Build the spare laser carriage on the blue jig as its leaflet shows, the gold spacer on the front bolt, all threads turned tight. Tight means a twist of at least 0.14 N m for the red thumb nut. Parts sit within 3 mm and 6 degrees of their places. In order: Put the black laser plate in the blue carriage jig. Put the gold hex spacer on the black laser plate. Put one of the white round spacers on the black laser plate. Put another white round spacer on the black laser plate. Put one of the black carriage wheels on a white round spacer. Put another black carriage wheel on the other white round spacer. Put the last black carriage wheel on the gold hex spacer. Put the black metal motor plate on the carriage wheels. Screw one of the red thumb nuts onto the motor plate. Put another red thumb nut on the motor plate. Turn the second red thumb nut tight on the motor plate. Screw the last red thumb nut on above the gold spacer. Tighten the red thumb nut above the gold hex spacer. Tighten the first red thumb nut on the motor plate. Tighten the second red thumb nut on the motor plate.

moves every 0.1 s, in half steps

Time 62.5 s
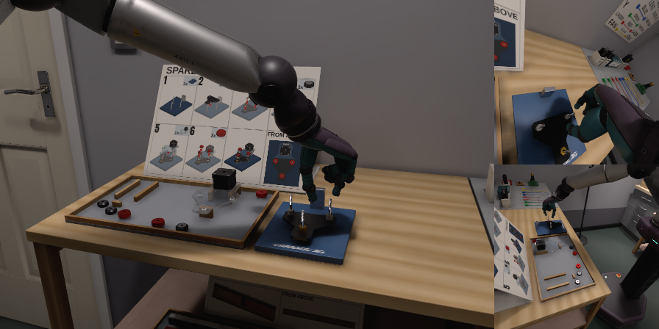C519 R530574429500600502591499541020t515523624i515572625m507544574r490540566l479539560e429485403

R374468489517530500500
R355480485520536499500e377428485
R346492484524538500500e377434478
R346500484525540503500e380440473
R346508484527540504500e389448467
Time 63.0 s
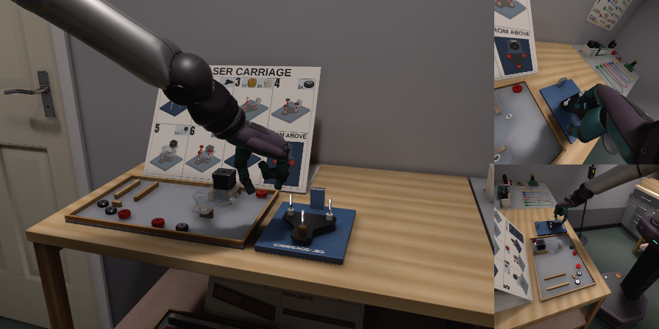C519 R501571427503598517598494517020t515522624i515572625m507544574r490540566l479539560e406470399

R346514484525542505500e395456466
R347522487524540507500e391474471
R350530489523538509500e384494481
R364540494522532508500e384520496
R384548500517526507500e395538505
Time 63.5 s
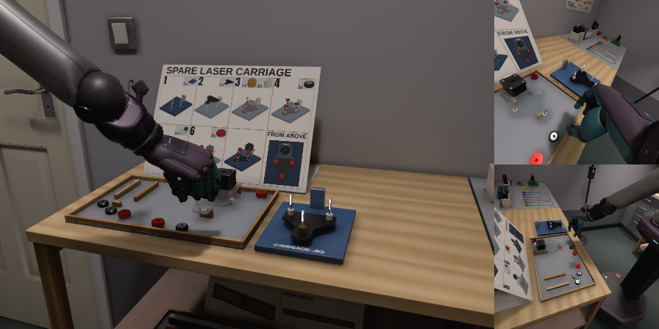C519 R472576427505594533600498491020t515522624i515572625m507544574r490540566l479539560e383466395

R419550505e419548515
R455546508505510503500e448550523
R483534508e472540522
R495520504502502501500e490524515
Re497510505
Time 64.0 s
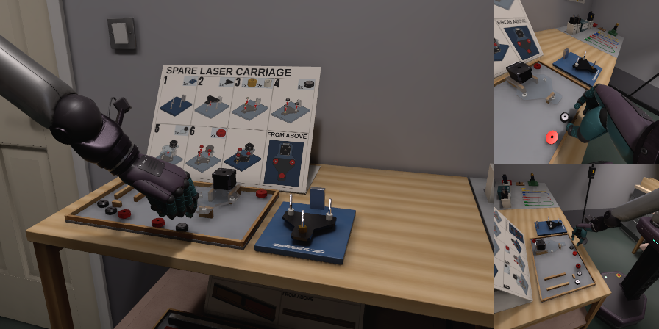C519 R464583429505593535599500485020t515522624i515572625m507544574r490540566l479539560e372475398

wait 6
R502498497
hold
hold
hold
R504512505
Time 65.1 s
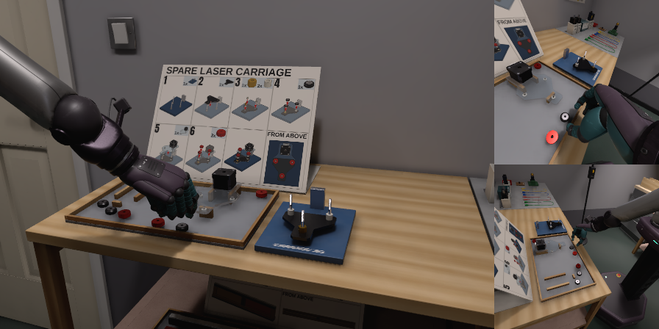C519 R464583428505593535599500485020t515522624i515572625m507544574r490540566l479539560e372475398

R506524512
R508536517
R508540517
R505534513
R504526508
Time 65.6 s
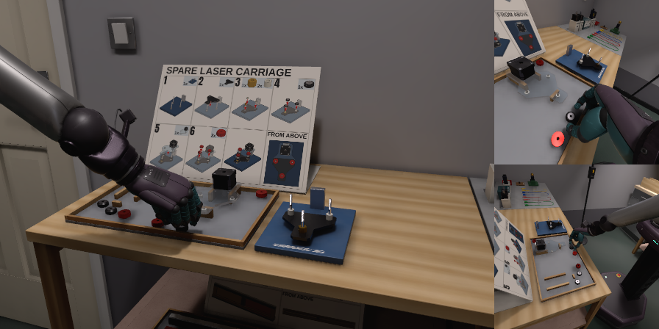C519 R465589432505593535599500485020t515522624i515572625m507544574r490540566l479539560e371483403

R502516504
hold
hold
hold
Rt500505500i500496500
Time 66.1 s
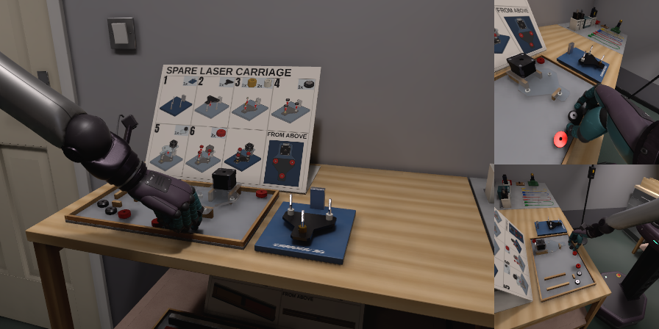C519 R465591433505593536599500485020t515523624i515572625m507544574r490540566l479539560e370486404

hold
Rt500505500i500496500
Rt500504500i500496500
Rt500504500i500496500
Rt500504500i500496500
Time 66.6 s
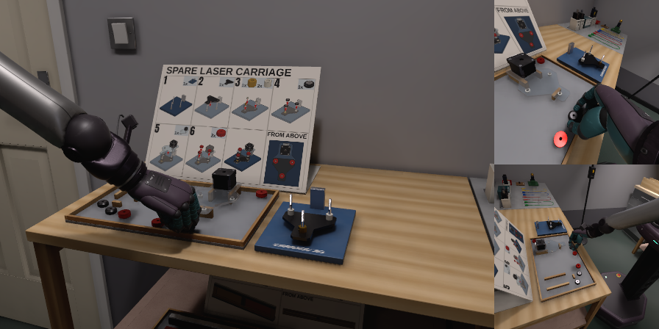C519 R465591433505593535599500485011t516529625i515565625m507544574r490540566l479539560e370486404

Rt499504500i500496500
Rt499503499i500497499
R502500497t500507498i501493498m500500498r500500498l500500498
Rt500511497i501490497m500500497r500500497
Rm500500497r500500497l501500497
Rm500500497r500500497
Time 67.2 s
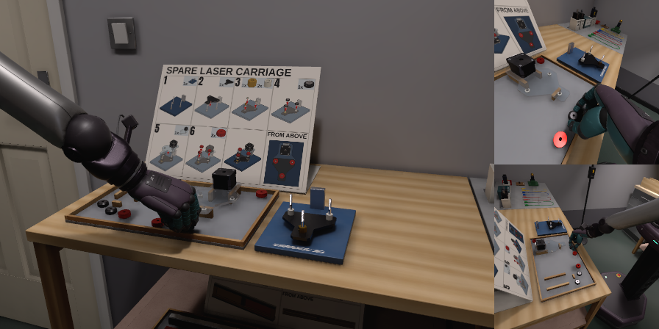C519 R466592432505593535599500485009t516530624i515564625m507544571r490540563l479539557e370486404

Rt500506499i501495499m500500497r500500497l501501497
Rt500505499i501496499m500500497r500500497
R501498498m500500497r500501498
R501494498l500501499
R501486498
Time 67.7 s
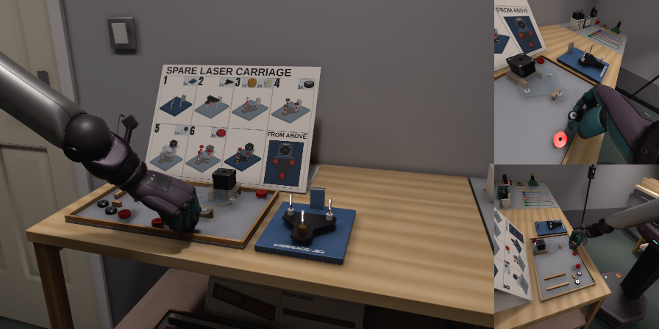C519 R466591432505593535599500485009t515530624i516565625m507544566r490541560l479540554e370486404

R499470497
R499458497
R499454497
R501458498
R501472498
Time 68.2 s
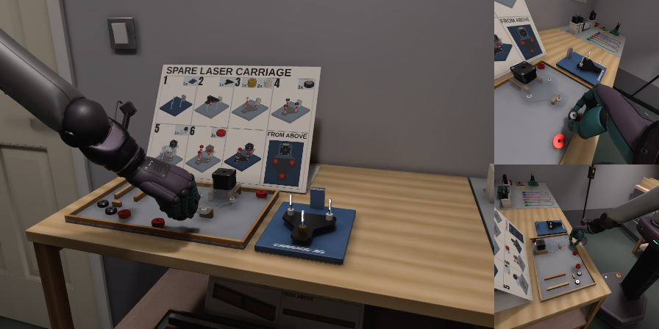C519 R465585432505593535599500485009t515530624i516565625m507544566r490541559l479541554e377473399

hold
hold
hold
hold
R512482496e527474485
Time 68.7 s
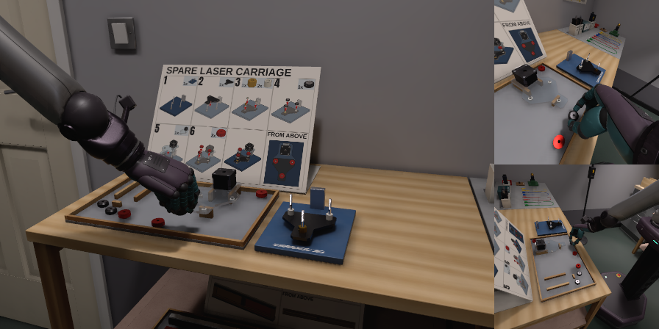C519 R465583433505593535599500485009t515530624i516565625m507544566r490541559l479541554e380470397

R526462498500502500500e569442463
R553442497500508500500
R578430500500514500500
R602430500500520500500
R618438501500524500500
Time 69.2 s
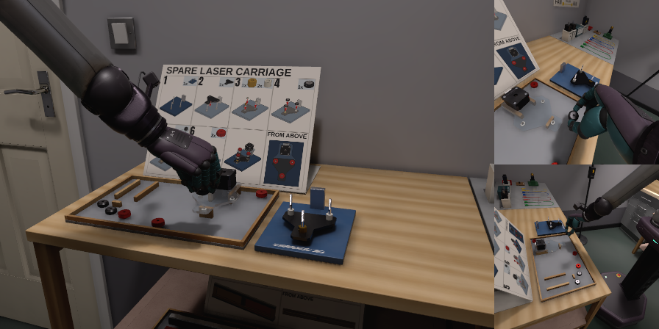C519 R478572433508593535597500477009t515530624i516565625m507544566r490541559l479541554e400457387

R625454501500528500500
R630468502500530500500e594512494
R633482501500530500500e586528508
R631494500500528500500e584538516
R616504500502524501500e577542519
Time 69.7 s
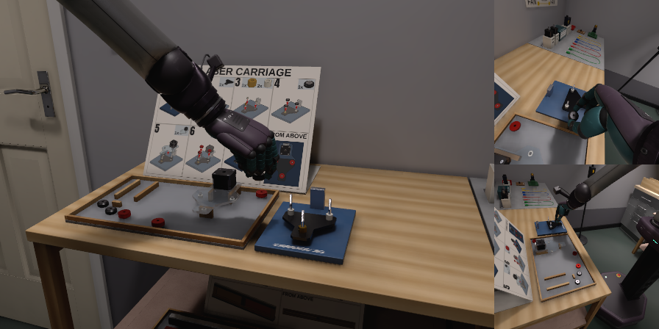C519 R504567434515594532591500459009t515530624i516565625m507544566r490541559l479541554e420458384

R600510499503520499500
R570520500501514498500
R544528499501508498500
R520532499t502505499i500495499m499500501
R508530498
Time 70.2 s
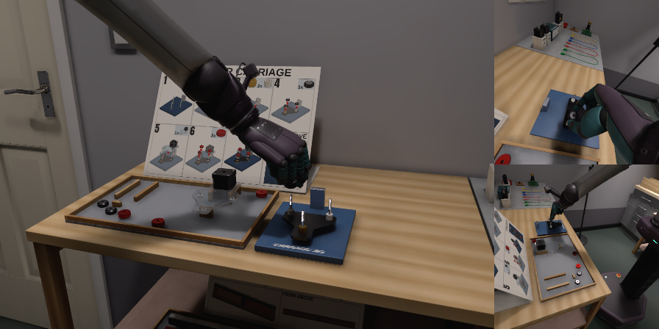C519 R516572434517593531588500452009t516530624i515565625m506544567r490541559l479541554e429465388

R501520498
hold
R499504497
hold
hold
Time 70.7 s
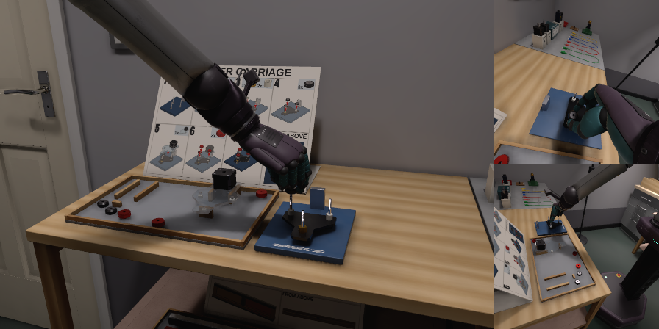C519 R516574434517593532588500452009t517530625i515565625m506544567r490541559l479541554e430467390

Rt500505499
hold
R498500499
hold
R500504500
R500508500
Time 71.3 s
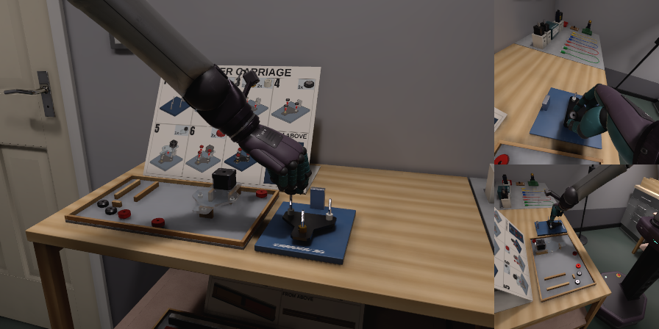C519 R516575434517593532588500452009t516530625i515565625m506544567r490541559l479541554e430467390

R500512500t499504499
R499514497
R499514497
R499514497
R499514497
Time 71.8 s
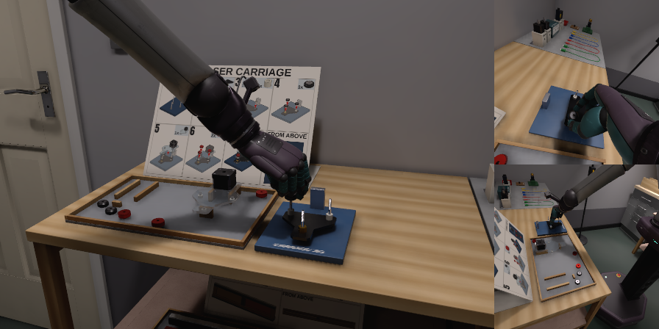C519 R516578434517593532588500452009t515530625i515565625m506544567r490541559l479541554e430469391

R499514497
R499514497
R499514497
R499514497
R499514497
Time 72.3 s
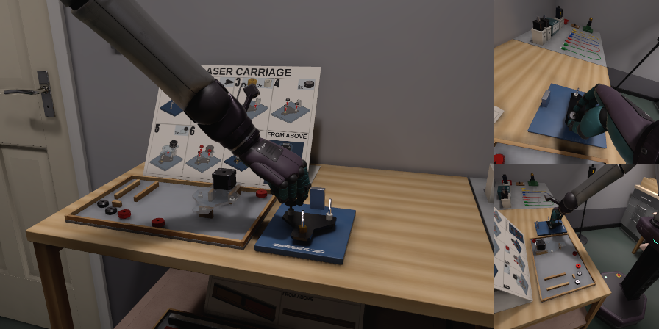C519 R516581434517593532588500452009t515530625i515564625m506544567r490541559l479541554e430471393

R498514499
R498512499
R498508499
R499504497
hold
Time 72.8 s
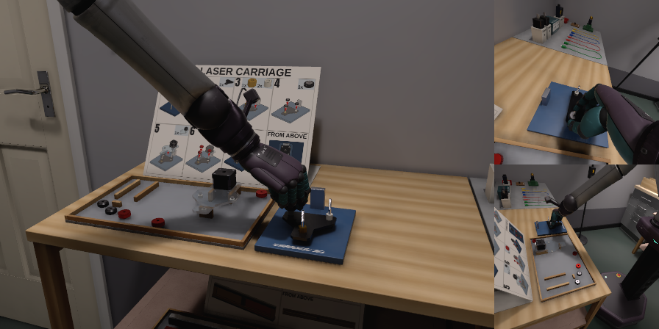C519 R516583434517593532588500452009t515530625i515564625m506544567r490541559l479541554e430472394

hold
hold
Rt500503499i500498499
Rt499500500i500500501
Rt500498500i500502500
Rt500496500i500504500
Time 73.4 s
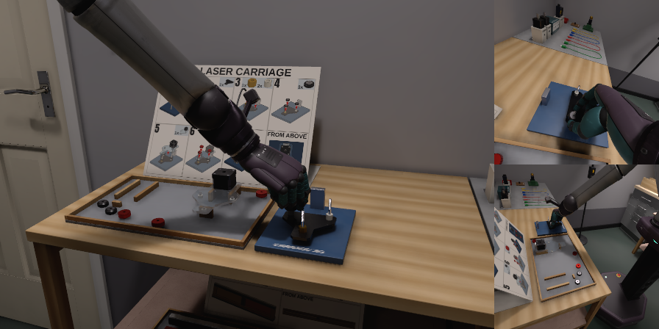C519 R516583434517593532588500452011t515529625i515566626m506544567r490541559l479541554e430472394

Rt500494500i500505499m500500502r500500502l500499501
Rr500499504l500498503
Rm500500502r500499505
Rm500500502l501499502
R498488499m500500502r500500502l500500502
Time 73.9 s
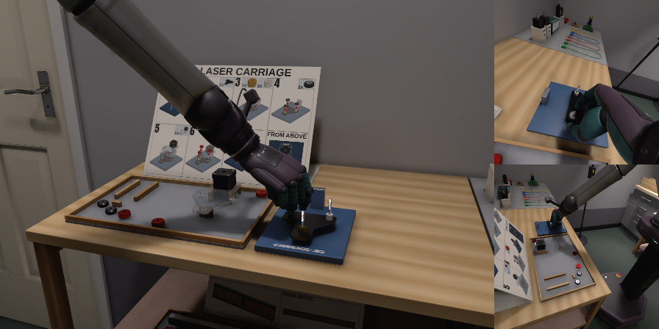C519 R516583434517593532588500452019t515523625i515571625m506544569r490540564l479539557e430472394

R498468499m500500502r500500502l500500502
R488450499t500499500m500500502
R470440501500496500500m500500502l500500501e474458475
R439444504499492502500m500500502e454452475
R407456509497484501500m500500502
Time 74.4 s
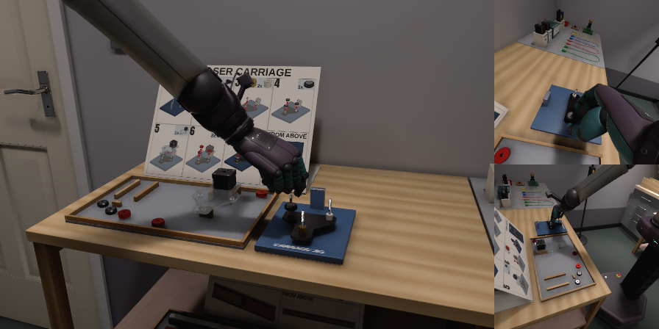C519 R512574435517593532588500453020t515522625i515571625m506543573r490540566l478539559e427466390

R378470511497478501500
R366480512497472501500
R360488513499470502500
R358492512499468502500e414466480
R357498513499468502500
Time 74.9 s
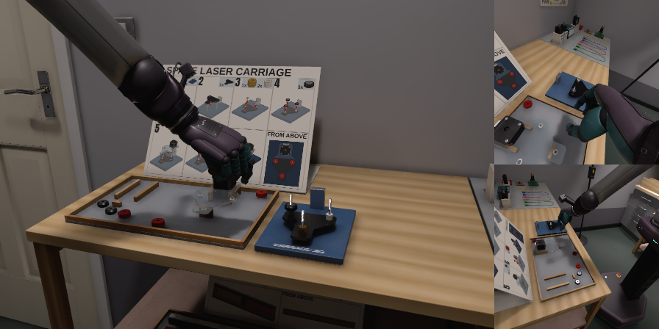C519 R487570438511594533595500470020t515522625i515571625m506543574r490540566l478539559e411457386

R358500512500468500500
R358504512500468500500
R359508515502468501500
R359514515502468501500e416494488
R359518517502468501500e412500490
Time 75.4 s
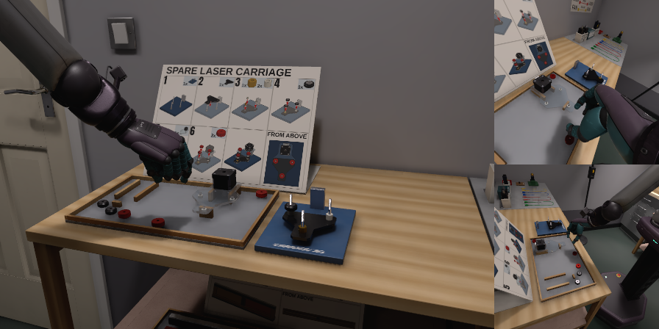C519 R458571441503594535600500491020t515522625i515571625m506543574r490540566l478539559e394453382

R361522518502470501500e409510495
R364528521502470501500e411516499
R378536523502476501500e418526507
R394542524502482501500e428532516
R422544522502488501500e442536521
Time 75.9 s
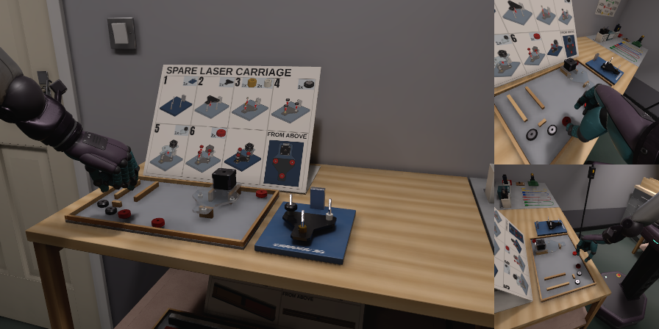C519 R432577445497593536600500510020t515522625i515571625m506543574r490540566l478539559e377457383

R453542519e457538527
R478532511e471532524
R494520505e484520516
Re493510507
R501502498
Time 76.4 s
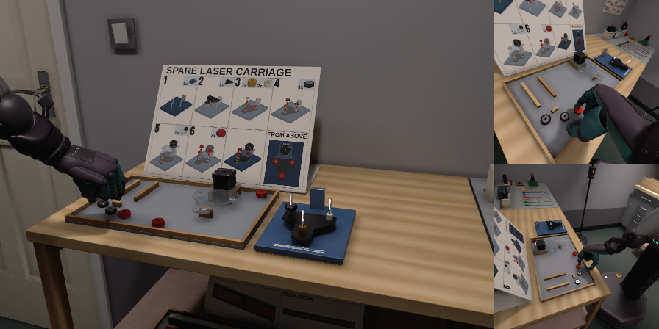C519 R426583448495593536599500513020t515522625i515571625m506543574r490540566l478539559e371462387

hold
hold
R501510506
R503522514501500498500
R504534519
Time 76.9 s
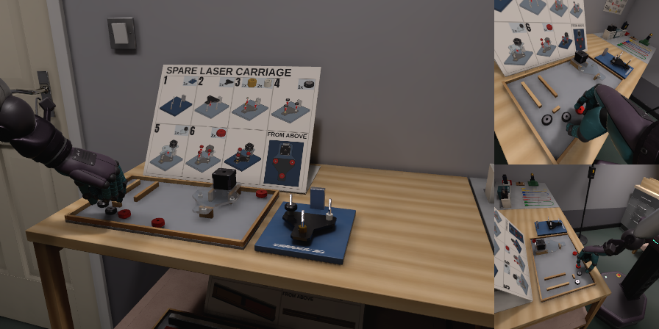C519 R426586450496593536599500513020t515522625i515571625m506543574r490540566l478539559e370464388

R502538518
R500534514
R500526510
hold
hold
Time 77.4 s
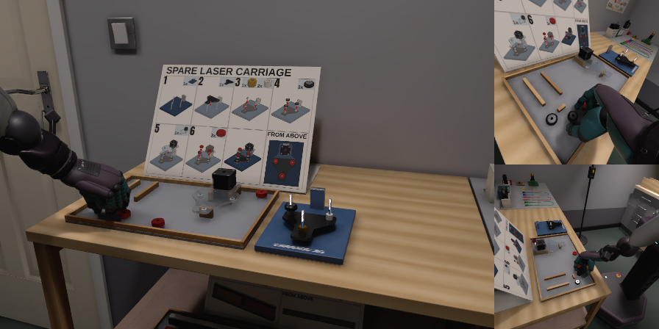C519 R426591453496593536599500513020t515522625i515571625m506543574r490540566l478539559e367471393

hold
hold
Rt500506500i500496500
hold
Rt500505500i500496500
Rt500505500i500496500
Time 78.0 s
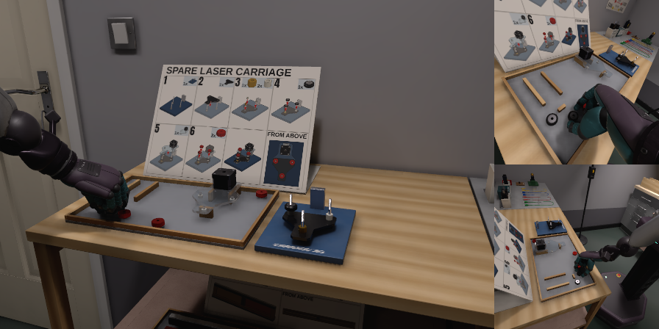C519 R426591453496593536599500513012t515528625i515567625m506543574r490540566l478539559e367471393

Rt500505500i500496500
Rt500505500i500496500
Rt500502499i500499500
Rt500506498i501494498m500500499r500500499l501501499
Rt500510497i501490497m500500497r500500497l501501497
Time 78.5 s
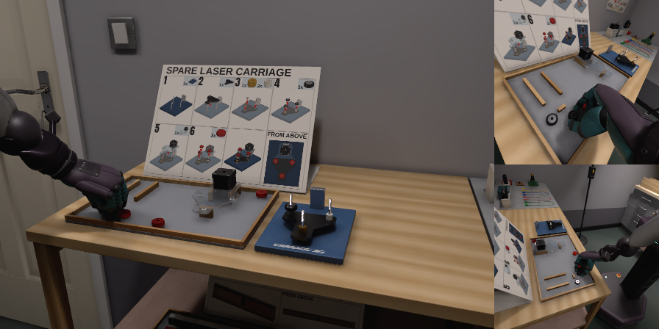C519 R426591453496593536599500513008t515531624i516565625m506543573r490540566l479539559e367471393

Rt500511497i501489497
Rt501511497m500500497r500500497l501500497
Rm500500497r500500497
Rm500500497r500500497l500500498
Rm500500497r500500497l500500498
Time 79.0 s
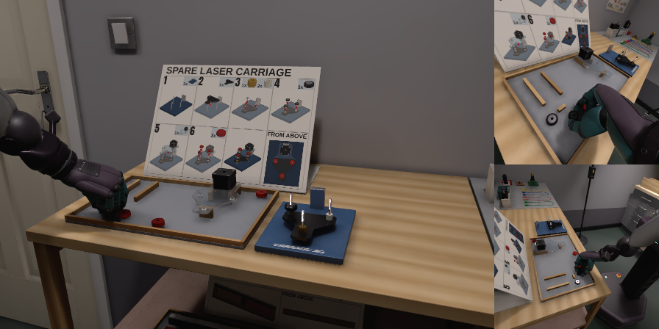C519 R426591453496593536599500513008t515531624i515565625m506544568r491540560l479540554e367471393

hold
R499494497m500500497r500501497l500501498
R499486497
R502470497m500500497
R502456497m500501498r499501499l500501499
R502454497
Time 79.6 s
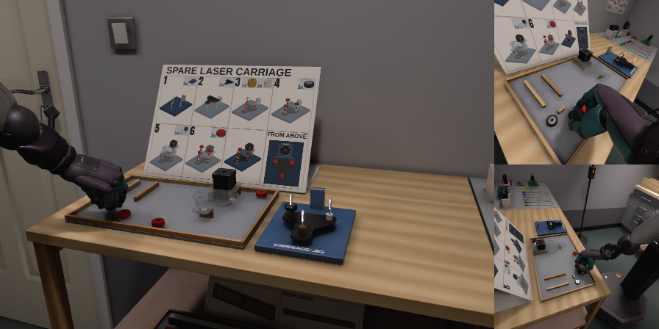C519 R426588453496593536599500513008t515531624i515565625m506544563r490541557l479541552e370467391

R499460497
R499474497r500501499
hold
hold
hold
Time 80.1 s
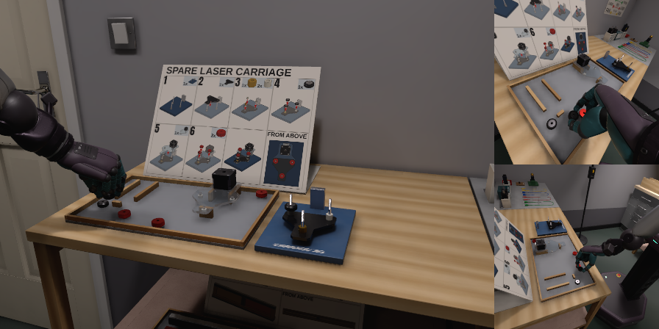C519 R426583453496593536599499513008t515531624i515565625m506544563r490542556l478541551e375462388

hold
R519480494
R538462490500504500500
R571444481499510502500
R597436475499516502500
R621438469497520501500e584460470
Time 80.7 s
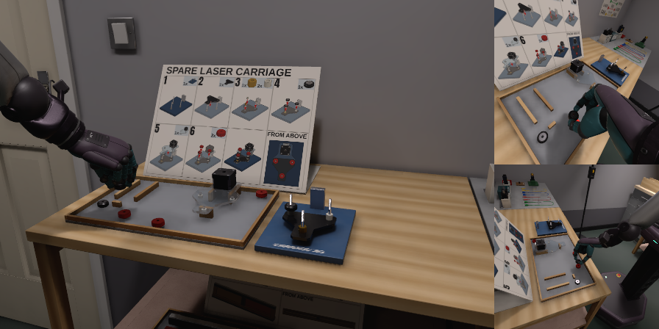C519 R435576451497593536600500509008t515531624i515565625m506544563r490542556l478541551e383456384

R634444468497524501500
R640454465497528501500
R643462465498530499500
R644470463500532500500
R646476464500532500500e570506504
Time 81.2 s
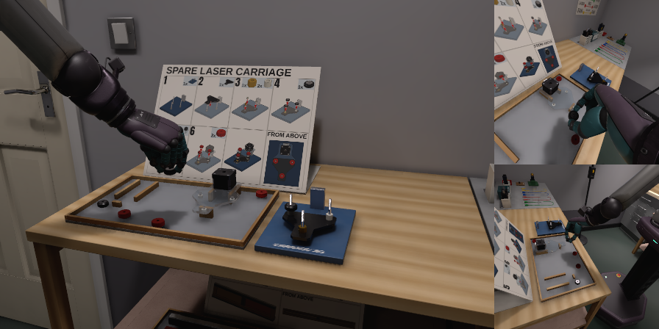C519 R462567445503594534600500490008t515531624i515565625m506544563r490542556l478541551e399452381

R646482464500532500500e571512510
R647486463500532500500e570518514
R647490463501534498500
R647492463501534498500
R646498464501532498500
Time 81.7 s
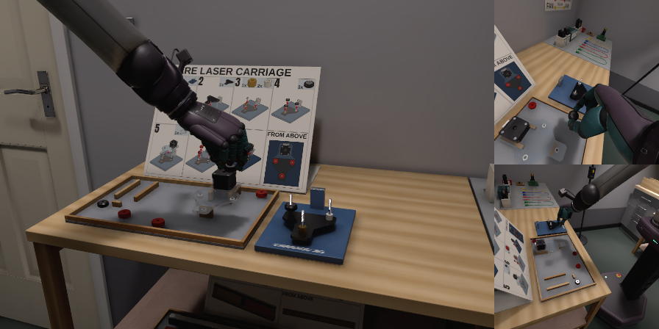C519 R492565438511594533595500468008t515531624i515565625m506544563r490542556l478541551e414455383

R647500463501532498500
R647506463501530498500e584546516
R644510463503530499500e584550516
R634516468504526498500
R617522471504520498500
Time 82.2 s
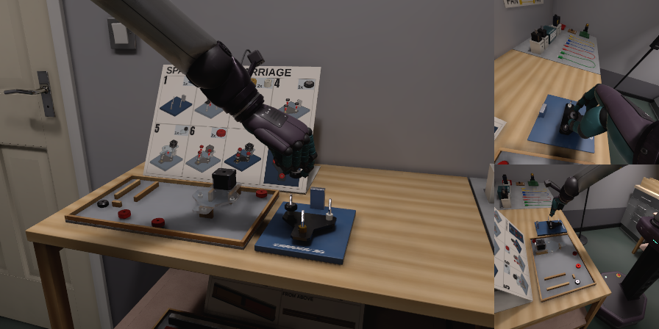C519 R521566432518593531586500449008t515531624i515565625m506544563r490542556l478541551e431464386

R588528478501514498500
R560532483
R531534490
R513532495
R504524498
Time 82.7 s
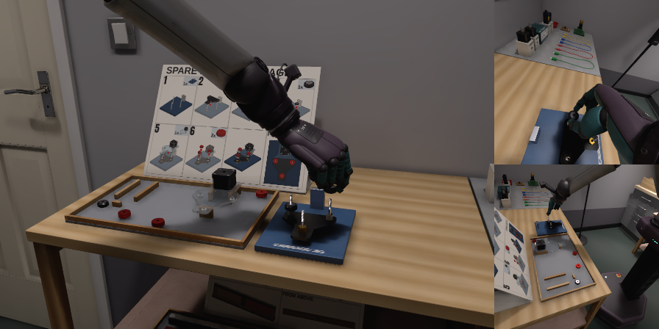C519 R533572429520593530583500444008t515531624i515565625m506544563r490542556l478541551e440471387

hold
hold
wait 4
R497498498
hold
hold
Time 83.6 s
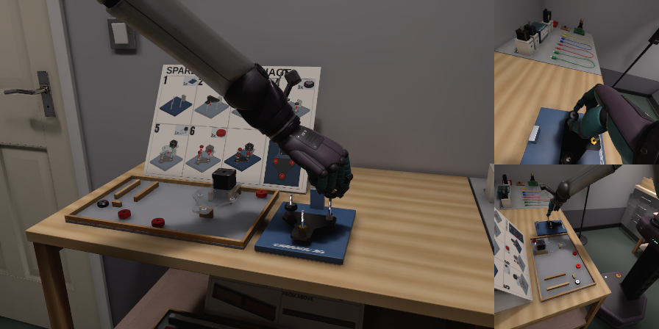C519 R533574429520593530583500444008t515531624i515565625m506544563r490542556l478541551e440472388

R498498499
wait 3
R498500499
R498502499
R499508497
R499510497
R499514497
